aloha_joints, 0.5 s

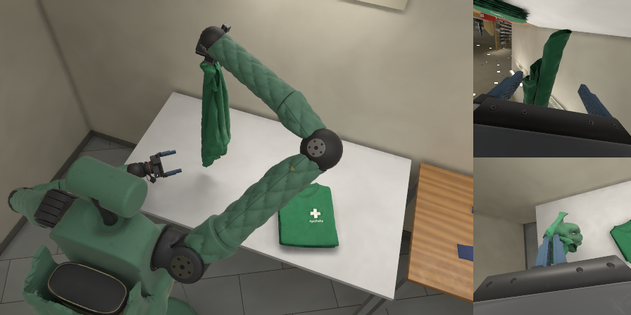R joints -38 143 71 104 111 -67 63, 737 -61 1645, 52 25 -82, 10 -97 -23, 6. L joints 15 51 -46 119 11 2 -147, 660 116 1011, 62 -79 0, 79 62 0, 110. Torso joints 849. Base. Camera -357 -524 2609, 57 18 -80, 34 -94 2
[0.258, 0.891, -0.806, 2.072, 0.190, 0.040, -2.557, 1.00, -0.662, 2.499, 1.241, 1.810, 1.932, -1.167, 1.102, 0.06, 0.849, 0.000, 0.000, 0.000]

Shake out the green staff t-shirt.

[0.257, 0.892, -0.806, 2.073, 0.190, 0.039, -2.558, 1.00, -0.667, 2.531, 1.228, 1.739, 2.079, -1.251, 1.301, 0.07, 0.848, 0.000, 0.000, 0.000]
